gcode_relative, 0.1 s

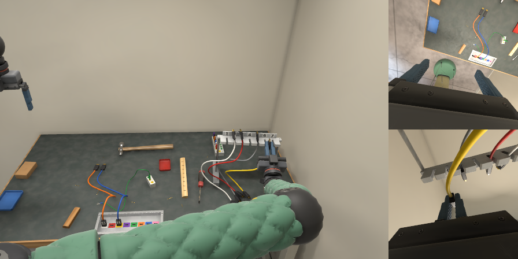R 752 -983 284, 92 -20 33, 21 98 0, 10. L 758 -31 525, 0 0 -100, 0 -100 0, 110. Camera -152 -491 1003, 82 -15 -56, -16 -99 3

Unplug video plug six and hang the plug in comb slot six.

T1 G91 G1 X6.0 Y-1.5 Z-0.3 A0.0 B0.0 C0.0 S0.2
